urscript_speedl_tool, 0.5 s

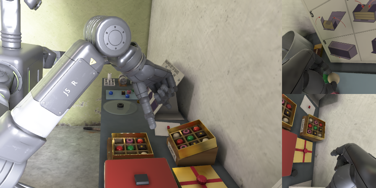R 66 214 452, 48 85 -22, 42 0 91, 72, tips 15 -12 123, 16 105 124, 6 44 75, -10 40 66, -21 39 60. L 4 474 1411, -3 100 -3, -74 -4 -67, 10, tips 15 -30 124, 15 -64 125, 7 -44 69, -10 -40 61, -21 -40 55. Base. Camera 542, 3 35 94, 100 -8 0

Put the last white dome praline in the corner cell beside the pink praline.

speedl(in_tool([0.000, -0.001, 0.000, 0.00, 0.00, 0.00]), a=5) # right
rq_move(64) # right
set_thumb([0.000, 0.000, 0.000]) # right
set_index([0.000, 0.000, 0.000]) # right
set_middle([0.000, 0.000, 0.000]) # right
set_ring([0.000, 0.000, 0.000]) # right
set_little([0.000, 0.000, 0.000]) # right
speedl(in_tool([0.182, 0.184, -0.036, 0.00, -0.04, 0.54]), a=5) # left
rq_move(255) # left
set_thumb([0.000, 0.000, 0.000]) # left
set_index([0.000, 0.000, 0.000]) # left
set_middle([0.000, -0.001, -0.006]) # left
set_ring([0.000, -0.001, -0.002]) # left
set_little([-0.002, -0.001, -0.005]) # left
set_base([0.000, 0.000, 0.000])
